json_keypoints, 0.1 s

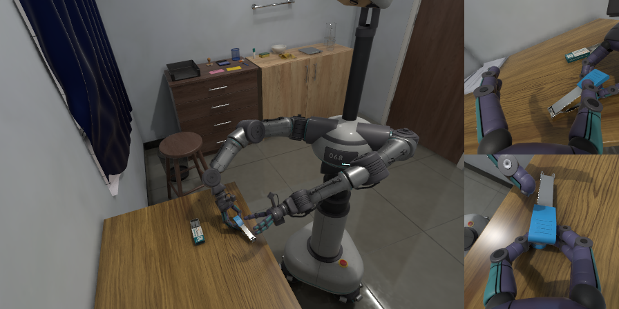R 466 -256 864, 31 64 -71, 95 -28 16, 13, tips 0 -12 95, 8 12 97, -8 12 96. L 493 -189 926, 74 -67 -9, -63 -63 -45, 83, tips 0 51 96, 8 -49 97, -8 -49 97. Camera 944 37 1541, -70 -41 -58, -45 89 -9
{"right": {"points": [429.3, -333.1, 948.6, 450.5, -251.8, 861.4, 481.6, -261.0, 866.5], "thumb": [0.0, -12.1, 95.3], "index": [7.6, 12.1, 96.5], "middle": [-7.6, 12.1, 96.5]}, "left": {"points": [404.4, -108.2, 936.6, 460.4, -221.2, 902.4, 525.3, -156.1, 949.3], "thumb": [0.0, 51.2, 95.7], "index": [7.6, -49.3, 96.7], "middle": [-7.6, -49.3, 96.7]}}

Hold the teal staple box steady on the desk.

{"right": {"points": [428.6, -334.4, 947.8, 463.8, -258.1, 861.6, 482.1, -265.7, 864.7], "thumb": [0.0, -8.4, 94.2], "index": [7.6, 8.7, 95.6], "middle": [-7.6, 8.1, 95.6]}, "left": {"points": [391.6, -97.0, 941.4, 442.0, -212.4, 906.7, 510.0, -150.8, 953.8], "thumb": [0.0, 51.0, 95.6]}}
